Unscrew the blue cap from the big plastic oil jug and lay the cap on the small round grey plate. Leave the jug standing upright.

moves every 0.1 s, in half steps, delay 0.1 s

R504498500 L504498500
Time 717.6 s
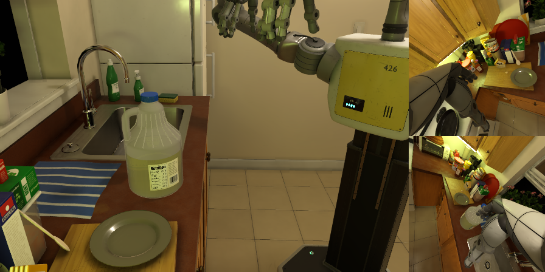C525 R528531508500600500426500433104t509490633i525612635m507613635r489613631e524524596 L534516388500600500574500567104t509510633i525388635m506387635r489387631e629507380

R492504494500504500500t501503501i500497501m500496500r500496500 L499506506503500504500
R475514483500512500500t501507501i500493501m500493500r500493500 L489516517507498508500
R449526469500522500500t502510500i500490500m500490500r500490500 L474532532510496515500
R424538456500532500500t502510500i500490499m500490500r500490500 L461548545516494522500
R410544448499540502500t501509500i500492499m500490500r500490500 L454558553520494526500
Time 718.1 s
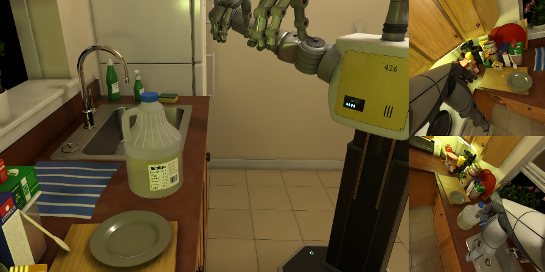C525 R518537502501600500417501444084t510501634i525600635m506602635r489602631e518527590 L528522395490599507572502569104t509510633i525388635m506387635r489387631e627512379

R409544446501544503500t501504500i500496500m500495500r500495500e458510437 L455560556522494527500
R413538446501548503500t501504500i500495500m500495500r500495500e466496439 L459558557522494527500
R414534448501550503500t501503500m500496500e473484439 L462558559524494528500
R416530449500552504500t500501500i500499500m500499500e475480435 L462558559523494530500
R417528452500554504500t500512500i500494500m500497500r500499500e480474431 L460560558523494530500
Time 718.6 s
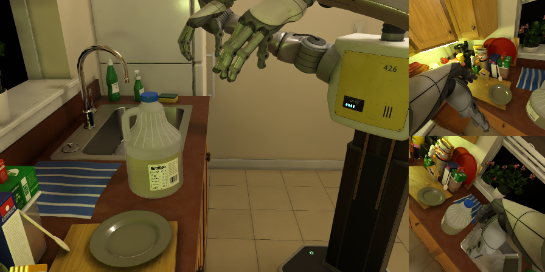C525 R494547488501600500401501484070t512507634i525594635m506594635r489594631e510526573 L514538410465591524567506574104t509510633i525388635m506387635r489387631e622527375

R422524455499556502500t500501500i500499500m500499500e484470424 L460562558523494530500
R427520458499558502500t500504500i500497500m500498500e488464419 L460562558523492530500
R435514461500560504500t499496500i500502500m500501500e493460415 L462562559523492530500
R442508465500562504500e498458413 L466562561523494530500
R448506470501564503500e504456410 L468564560524494531500
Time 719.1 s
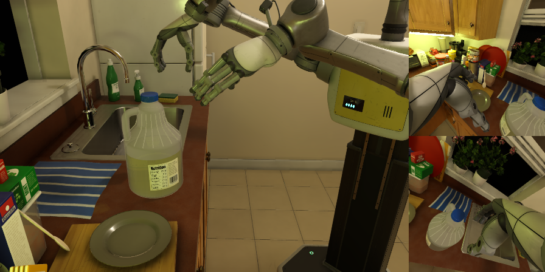C525 R474553478501600500407501535066t512510634i525592635m506593635r489594631e507516554 L502553426442572538560507580104t509510633i525388635m506387635r489387631e614548375

R455504474501564503500e509458410 L468562560524492533500
R462502478501564503500e513460410 L468564560525492534500
R469500482501562503500e516466409 L468564562525492534500
R476502485501562503500e518472410 L470564561525490534500
R481504488501564503500e520480411 L472562562524490535500
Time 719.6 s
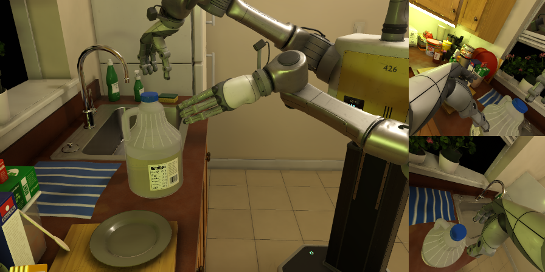C525 R464554472501600500441500581067t512509634i525592635m506593635r489594631e511506532 L493568443422543546552505585104t509510633i525388635m506387635r489387631e606578385

R487506491499562502500e516490414 L475562561524490535500e488656593
R491508491499562502500e517500416 L476562559526490536500
R496510495499556502500e515502424 L478554554524488535500
R501510498501546503500e516504436 L482542547518488530500
R503510499502534501500e513508448 L484528535513492523500
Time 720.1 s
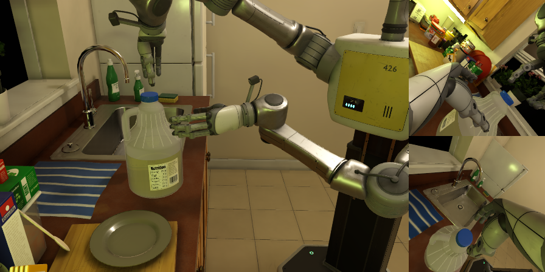C525 R461557470500600500492500600067t512509634i525592635m506593635r489594631e515504514 L485582458410506542543501590104t509510633i525388635m506387635r489387631e604609409

R504508500500524500500e507510461 L486516522510494516500
R504504500500514500500 L492508511
L498502504
hold
hold
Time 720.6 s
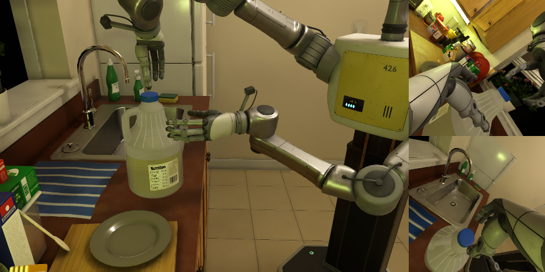C525 R461558470500600500501500600067t512509634i525592635m506593635r489594631e517504510 L483583460409500541541500591104t509510633i525388635m506387635r489387631e604613415

R504498500
hold
R504498500
R507496499 L505496498
R509496500
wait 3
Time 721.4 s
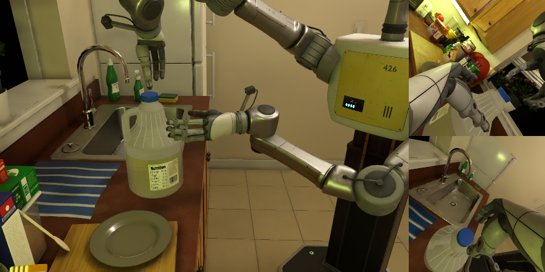C525 R461558470500600500501500600067t512509634i525592635m506593635r489594631e517504510 L483583460409500541541500591104t509510633i525388635m506387635r489387631e604613415

R501506498t500501500i500498500m500498500r500498500 L485496508t500498500i500502500m500502500r500502500
R499516497t500499500i500499500m500499500r500496500 L465496515t501495501i500505501m500505500r500505500e470474518
R498528499t500510499i500494500m500497500 L445498523i500505500m500505500r500505500e459462531
R498532499t500500499i500498500m500499500r500499500 L437498526500498500500t500495501i500503501m500501500e459468548
R501532498t500501500m500498500r500499500 L439496527t500485502i500507502m500503501e464482565
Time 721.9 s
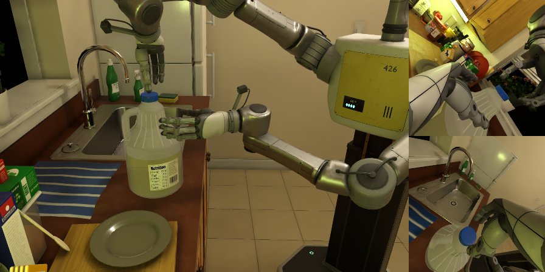C525 R460563470500600500501500600060t513514634i525588635m506591635r489590631e515507509 L474583464409500541541500591096t509505634i525393636m506392635r489392631e597607421

R503528499 L447496524t499500500i500501500m500501500r500501500e470490570
R504520500 L461496518t499494501i500504500m500503500e480494560
R505510498m500499500 L476498512t499487501i500507501m500505500e487494543
R505504498 L491498504t500483501i499509501m500506500e494498524
Lt499510498i500494499m500498500e497498510
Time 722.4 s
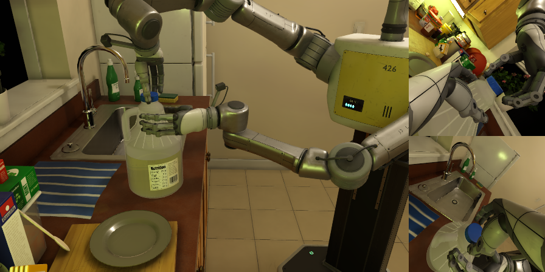C525 R460569469500600500501500600061t512512634i525589635m506590635r489589631e514509509 L462583469408500540540500592077t511492636i525401637m506397636r489393631e592606434

Lt498516497i500491498m500495500
L503498499t498515497
Rt500501500i500498500m500498500r500498500 Lt500504498i500499499m500502499r500502500
Rt501505500i500495500m500495500r500495500 Lt501496500i500505500m500504500r500505500
Ri500495500m500495500r500495500 Lt501493501i500505500m500505500r500505500
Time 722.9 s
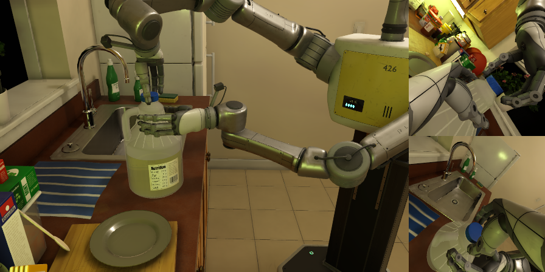C525 R460569469500600500501500600059t512513634i525588635m506588635r489588631e514509509 L462583469408500540540500592095t509505633i525394635m506395635r489394631e592606434

Rt501504500i500495500m500495500r500495500 Lt501493500i500505500m500505500r500505500
Rt501504500i500495500m500495500r500495500 Lt501495500i500505500m500505500r500500501
Rt501504500i500495500m500495500r500495500 Lt501496500i500505500m500505500r500499500
Rt501504500i500495500m500495500r500495500 Lt501494500i500505500m500499500
Rt500499500i500495500m500495500r500495500 Li500505500m500499500
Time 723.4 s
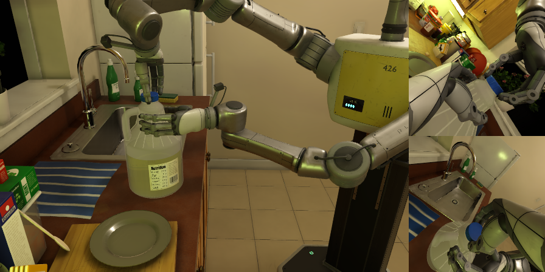C525 R460569469500600500501500600045t513519634i525580635m506580636r489580631e514509509 L462583468408500540540500592079t511496634i525402635m506400635r489396631e592606434

Rt500507499i500496499m500498499r500495500 Lt501495500i501500500
Rt502525494i499489497m500494497 Lt500485500i500509501m500506500r500503500
Rt504541487i498481494m500490496 Lt502469497i499520500m500512500r500505501
Rt505543484i498478493m500488496 Lt503456491i498529497m500516498r500508501
Rt505543484i498476493m500486496r500499500 Lt503456491i498527497
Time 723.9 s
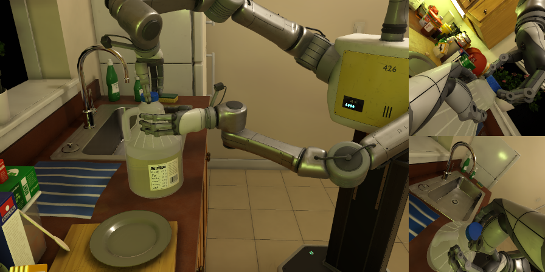C525 R460569469500600500501500600040t514522634i525578635m506578635r489574631e514509509 L462583469408500540540500592073t512492634i525404636m507401636r489397631e592606434

Rt504542485r500498500 L504502500t504455490i498528497m500516498
Rt504542485m500485496 L504504500t504455490
Rt504542485 L504504500t503455490
Rt505542484 L504504500500500500500t503455490
Rt505542484 Lt503455490
Rt505542484 Lt503455490
R504498505500498500500t505542484 Lt503455490
R504498505500492500500t505542484 Lt503455490
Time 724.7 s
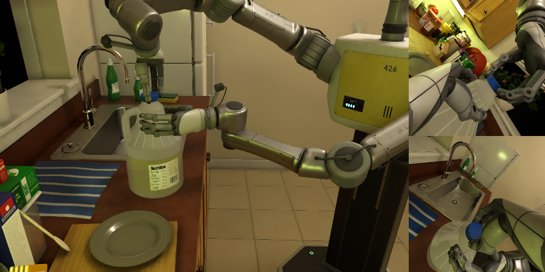C525 R460569469500600500501500600039t514522634i526577635m507578635r489572631e514509509 L462583469409500540540500591072t512491634i525404636m507401635r489398631e592606434

R505498503500484500500t505542484 Lt503455490
R504496502500480500500t505542484 Lt503455490
R503498504500480500500t505542484 L504504502t504455490
R503498506500480500500t505542484 Lt504455490
R503498506499478502500t505542484 Lt504455490
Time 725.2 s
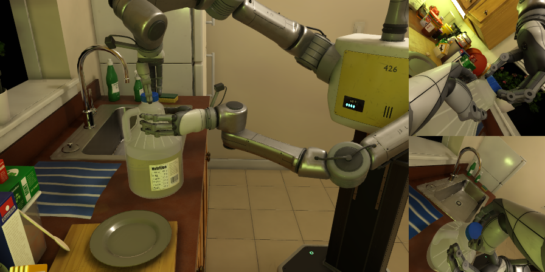C525 R460569468500600500488500599039t514522634i525577635m506578635r489572631e515506512 L462583468408500539539500592073t512492634i525404636m507401635r489398631e592606435

R503498506500476500500t505542484 Lt504455490
R502498505500476500500t505542484 Lt504455490
R502498505500474500500t504542484 Lt504455490
R502500505500472500500t504542484i497475492 Lt504455490
R503500506500468500500t504542484 Lt504455490
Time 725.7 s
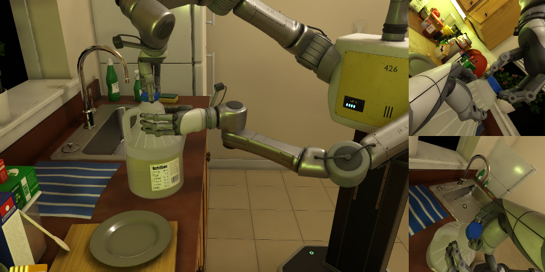C525 R460569468500600500469500595039t514522634i525577635m505578635r489572631e516503516 L462583468407500538538501593073t512492634i526405636m508401635r490398631e592606435

R503500506502466501500t504542484 Lt504455490
R503500506502464501500t504542484 Lt504455490
R502500505500462500500t504542484 Lt504455490
R502500505500458500500t504542484e493498535 Lt504455490
R503500506500458500500t504542484 Lt504455490
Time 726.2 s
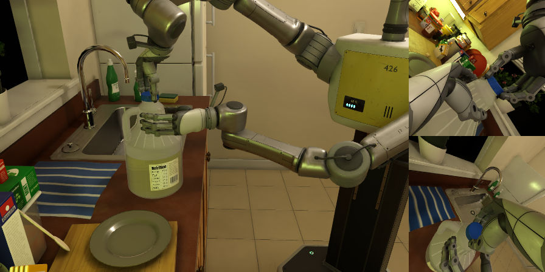C525 R460569468500600500442500581039t514522634i525577635m506578636r489572631e516500523 L462583468408500539539501592072t512491634i526404636m508401635r490398631e592606435

R504500505500472500500t504542484 Lt504455490
Rt504542484 Lt504455490
R503500504t504542484 Lt504455490m498516499
Rt504542485 Lt505455490
R504500505500496500500t504542485 Lt505455490
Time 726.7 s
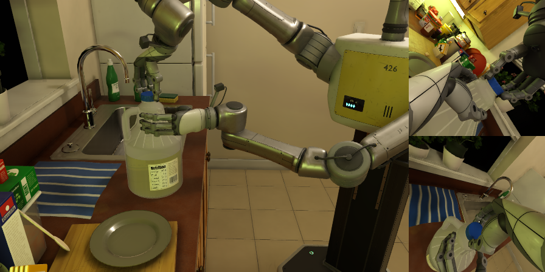C525 R460569468500600500432500574039t514522634i525577635m506578636r489572631e516499527 L462583468408500540540501592073t512491634i526404636m507401635r490398631e592606434

R504500505500472500500t503542484 Lt505455490
R504498505500446500500t503542484 Lt505455490
R505498507500422500500t503542485 Lt505455490
R506498505500406500500t503542485 L504506505t505455490
R506500505500398500500t503542485m500485495 Lt505455490
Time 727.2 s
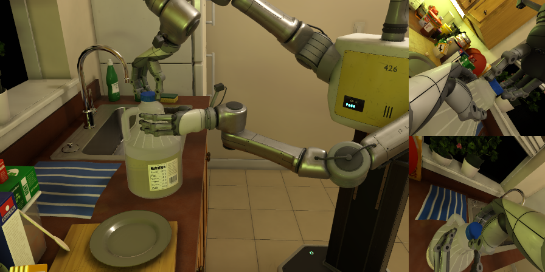C525 R460569468500600500408500539039t514522634i525578635m506578636r489572631e515499541 L462583468408500540540501592073t512491634i526404636m507401635r490397631e592606434

R504500505500398500500t503542485e495530597 Lt505455490
R504500505501398498500t503541485 Lt505455490
R504498505498400499500t503541485 Lt505455490
R504498505498414499500t503541485 Lt505455490
R505498507498434499500t503541484 Lt505455490
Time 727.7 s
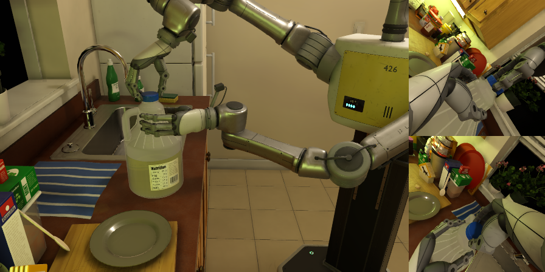C525 R461569468499600501415500447039t514523634i525578635m506579636r489572631e514509563 L462583468408500540540500592073t512491634i525404636m507401636r489398631e592606434

R504498505498462499500t503540484 Lt505455490
Rt503540485 L504504502t505455490
Rt502540485 Lt505455490
Rt502540485 Lt505455490
R504498502500500500500t502540485 Lt505455490
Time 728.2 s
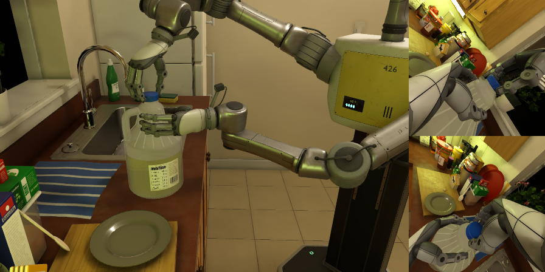C525 R461569468499600500425499434039t514524634i525579635m506579636r489572631e513512566 L462583468408500540540500592073t512491634i525404636m507401636r489398631e592606434

Rt502540485 Lt505455490
Rt502540485 Lt505455490
Rt502540485 L503504506t505455490
Rt501535489i498477494m501486496 Lt505455490
R503498506t500515497i499490498m500494498 Lt505456490
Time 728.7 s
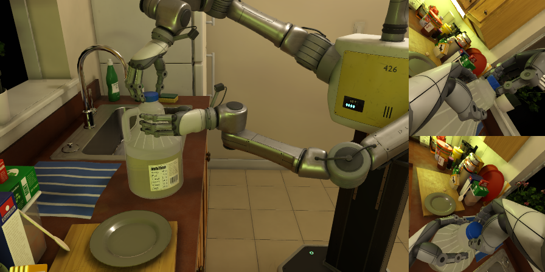C525 R461569468499600500425499434039t514524634i525579635m506579636r489572631e513512566 L462583468408500540540500592073t512491634i525404635m507401636r489398631e592606434

R503498508501502498500t500499500i499500500m499500500 Lt505456490
R503498506501504498500i499501500m499500500r500501500 Lt505456490
Rm501500500r500502500 Lt505456490
R503500504500504500500t500499500i500499500m501500500r500502500 L503504504t505456490
R502498501500508500500t500498500i500501500m500501500r500503500 Lt505456490
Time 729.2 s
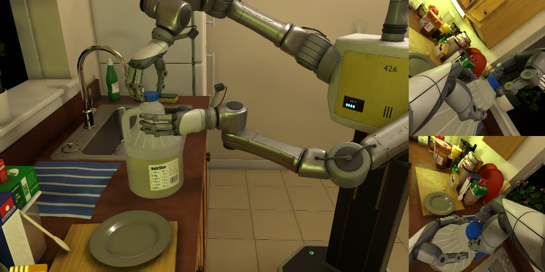C525 R461568469500600500424500435044t514522634i525582636m506582636r489573631e513512566 L462583468408500540540500592073t512491634i525404635m507400636r489397631e592606434

R502498501500522500500t499494500i499504500m500505500r500507500 Lt505456490
R502500501500538500500t499492500i499509499m500508499r500513500 Lt505456490m500517498
R503500499500564500500t499492500i499511499m500508499r500513500 Lt504456490i498530497
R504498497500588500500t499496500i500505500m500503500e505454421 Lt504457490
R504496497502600501500i500499500m500499500 Lt504457490
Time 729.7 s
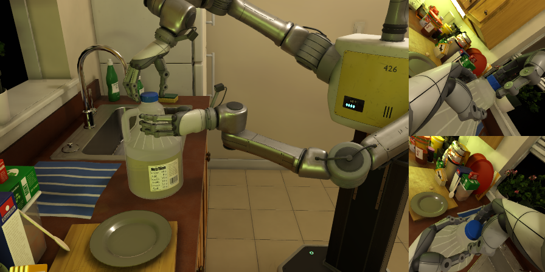C525 R461569469501600499403500475063t512513634i525593635m506591635r489589631e514505558 L462583468408500540540500592072t512490634i526403635m507400636r490397631e592606434

R503496499502604501500i500496500 Lt504457490
R502498501502604501500i500497500 Lt504457490
R502498501502604501500e502488379 Lt504457490
R502498501503604499500 Lt504457490
R503496499503606499500 Lt504457490
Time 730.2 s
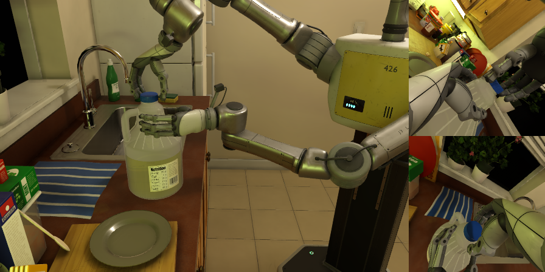C525 R460568468500600499422501562061t512512634i525589635m506589635r489590631e515500532 L462583468408500540540500592072t512490634i526403636m507400635r490397631e592606434

R504498500502606501500 Lt504457490
R504500500502602501500 Lt504457490
R504500500500588500500 Lt504457490
R504500502501570498500 Lt504457490
R505500503501542498500 Lt504457490
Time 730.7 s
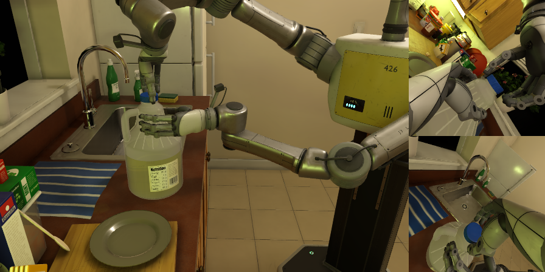C525 R460568468499600500488500599061t512512634i525589635m506589635r489590631e513509512 L462583467408500540540500592072t512490634i526403635m507399635r490396631e592606434

Lt504457490
Lt504457490
Lt504457490
Lt504458490
Lt505458490
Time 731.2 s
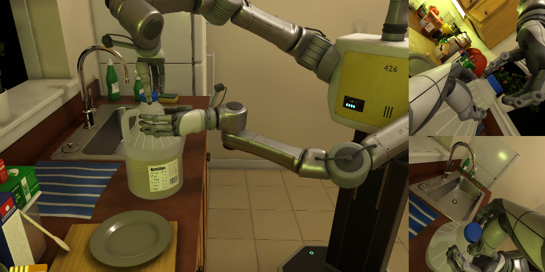C525 R461569468500600500501500600061t512512634i525589635m506589635r489590631e513511510 L462583468408500540540500592072t512490634i526403636m507399635r490396631e592606434

Lt505458490
R500498504 Lt505458490i497531496
Lt505458490
R503498504 Lt505458490
Lt504458490m499519498
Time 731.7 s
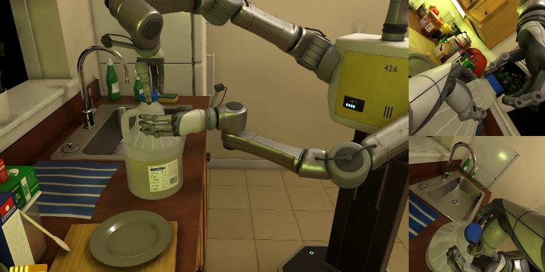C525 R460569468500600500500500600061t512512634i525589635m506589635r489590631e513511510 L462583468408500540540500592072t512489634i526402635m507399635r490396631e592606434

Lt504458490
Rt500503500i500497500m500497500r500497500 Lt504458490
Rt501505500i500495500m500495500r500495500 Lt504458490
Ri500495500m500495500r500495500 Lt504458490
Rt501504500i500495500m500495500r500495500 Lt504458490
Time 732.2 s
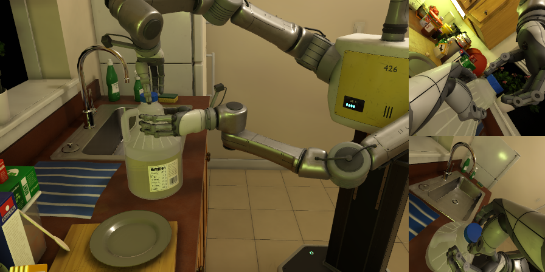C525 R460569468500600500500500600053t513516634i525584635m506585635r489585631e513511510 L462583468408500540540500592072t512489634i525402635m507399635r490396631e592606434

Rt500499500i500495500m500495500r500495500 Lt504458490
Ri500495500m500495500r500495500 Lt504458490
Ri500496500m500495500r500495500 Lt504458490
Ri500496500m500495500r500495500 Lt504458490
Ri500496500m500495500r500495500 Lt504458490
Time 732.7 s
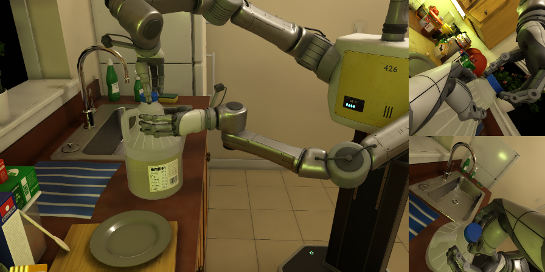C525 R460569468500600500500500600045t513515634i525577635m506576635r489576631e513511510 L462583468408500540540500592072t512489634i525402635m507399635r490396631e592606434

Ri500496500m500495500r500495500 Lt504458490
Ri500501500m500495500r500495500 Lt504458490
Rt501507500i500498500m500499500r500496500 Lt504458490
Rt502524496i499489497m500495497 Lt504458490
Rt504539490i498480494m500490496 Lt504458490
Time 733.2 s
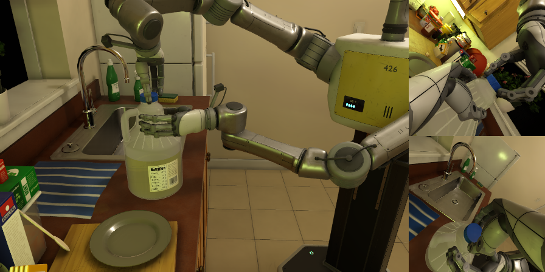C525 R460569468500600500500500600040t513518634i525575635m506574635r489570631e513511510 L462583468408500540540500592072t512489634i525402635m507399635r490396631e592606434

Rt504544486i498476492m500486495 Lt504458490
Rt504542486m500486495 Lt504458490
Rt504544485i497474491m500484494r500497500 Lt504458490
Rt504543485 Lt504458490
Rt504543485 Lt504458490
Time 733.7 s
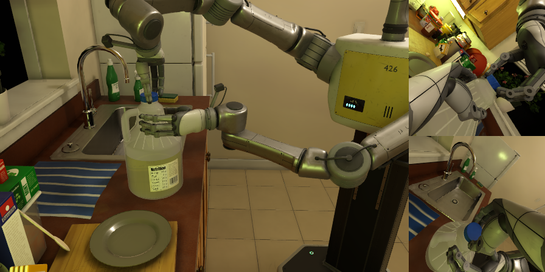C525 R461569468500600500500500600039t513519634i525575635m507574635r489568631e513511510 L462583468408500540540500592072t512489634i525402635m507399635r490396631e592606434

R501498503499492502500t504543485 Lt504458490
R501498503499468502500t504543485 L503504506t504458490
R500498504500442500500t504543485e510468528 L504504505t504458490
R496498503500416500500t504543485 L503504504t504458490
R495498504500402500500t504544485 Lt504458490
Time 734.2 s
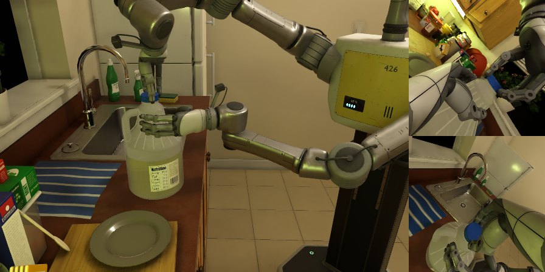C525 R461569468500600500464500593039t513519634i524575635m506573635r489567631e514504518 L463583467408500540540500592072t512490634i525403635m507399635r490396631e592607434

R495498504500396500500t504544485 Lt504458490
R494498503500396500500t504544485 Lt504458490
R495498502499396502500t504544485 Lt504458490
R496498500499396502500t504545485e498504598 Lt504457490i497531497
R496498500500396500500t504545485 Lt504457490m499518499
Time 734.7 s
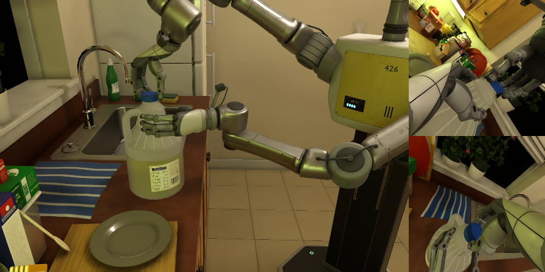C525 R460568468500600500404500527039t513518634i524574635m507573635r489567631e515500542 L463583467408500540540500592072t512490634i525403635m507400635r490397631e592607434

R496500500500394500500t504545485 Lt504457490
R498500499497394501500t504545485 Lt504457490
R498500499497402501500t504545485i498475492m499485495e492544572 Lt504457490
R497498501497420501500t504545485 Lt504457490
R497498501497442501500t504544485 Lt504457490
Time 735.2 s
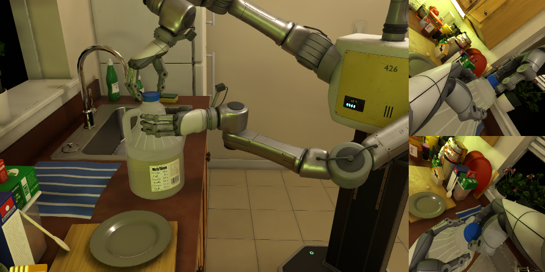C525 R460568467500600501417500444039t513519634i525575635m506573636r489567631e513509562 L463583468408500540540500592073t512490634i525403635m507400635r489397631e592607434

R497500501498470499500t503544484 Lt504457490
Rt503544484 Lt504457490
Rt503544484 Lt504457490
Rt503545484 L499506502t504457490
R500500500t503545485 Lt504457490
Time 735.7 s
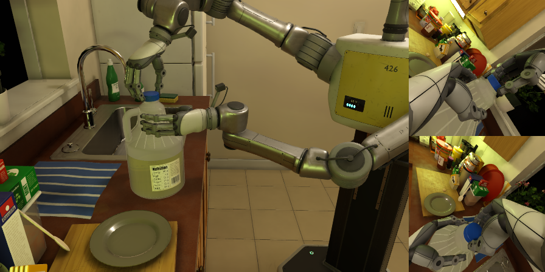C525 R460568467500600500425500434039t513518634i525574635m506572636r489567631e512512564 L463583468408500540540501592073t512490634i525403635m507400635r489397631e592607434

Rt503545485 Lt504457490
Rt503545485 Lt504457490i498530497
Rt503545484 Lt504457490
Rt501532492i499482495m500490496 Lt504457490
R497500501t500510499i500495499m500497499 L499506502t504457490
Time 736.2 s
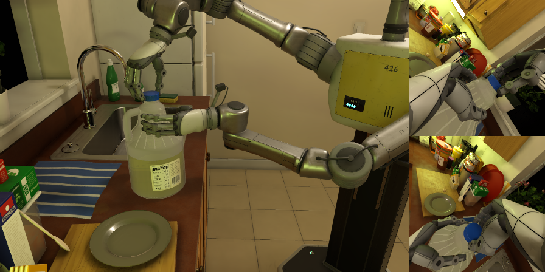C525 R460568467500600500425500434039t513518634i525574635m506573636r489567631e512512564 L463583468408500540540500592073t512490634i525403635m507400635r489397631e592607434

R497502501500502500500t500499500i499500500m500501500 Lt504457490
R497502501500504500500i499501500r500501500 L499506502t504456490
R499502502500504500500t500501500i499502500r500502500 L502506501t504456490
R501500503500504500500t500501500i500502500m500502500r500502500 Lt504456490
R504498502500510500500t500499499i500504500m500504500r500504500 Lt504456490
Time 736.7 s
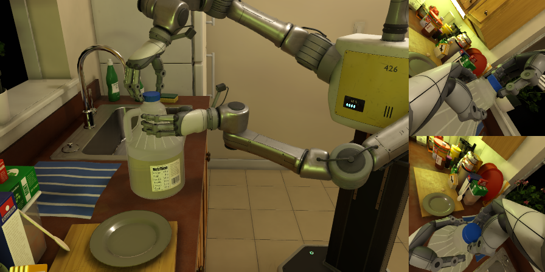C525 R459568468500600500423500437045t513514634i525577636m506574636r489569631e512512564 L464583467408500540540500592073t512491634i525404635m507400636r489397631e593607433

R506498501500524500500i500506500m500509500r500509500 Lt504456490
R507498499500544500500t500498500i500509500m500511500r500515500 Lt504456490
R506500501502572501500t499496501i500510500m500511500r500517500 Lt504456490
R505500503502592501500t500498501e509452423 L495504504t504456490
R504498500502602501500t500501500 Lt504456490
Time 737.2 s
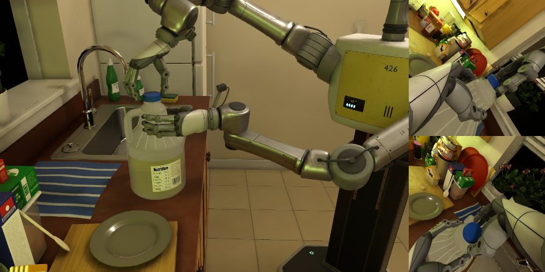C525 R461568468501600499401500489062t512511634i525589636m506589636r489589631e514504555 L464583467408500540540500592073t512491634i525404635m507400636r489397631e593607433

R504496500502604501500m501501500 Lt504456490
R504500502502606501500 Lt504456490
R502500501502606501500e505492383 Lt504456490
R500500500503604499500 Lt504456490
R500498500503604499500 Lt504456490
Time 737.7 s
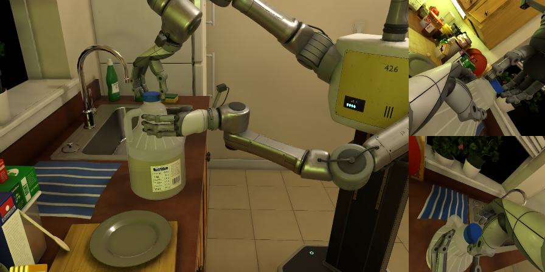C525 R461568468500600499426501567061t512512634i525589636m507589636r489590631e515500529 L464583467408500540540500592073t512491634i525404635m507400636r489397631e593607433

R502500501503604499500 L496504507t504456490
R502502501502600501500 Lt504456490
R502502501500584500500 Lt504456490
R502502501501562498500 Lt504456490
R503500504501534498500 Lt504456490
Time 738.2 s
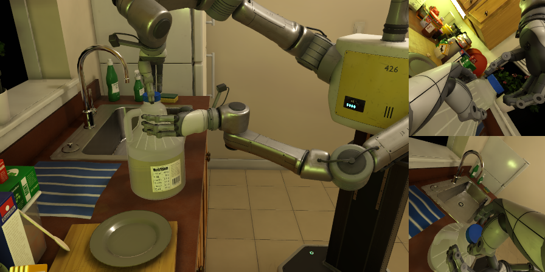C525 R461568468499600500496500600061t512512634i525589636m507589636r489590631e513510511 L464583467408500540540500592073t512491634i525403635m507400636r489397631e593607433

Lt504456490
Lt504456490
Lt504456490
Lt504457490
Lt503456490
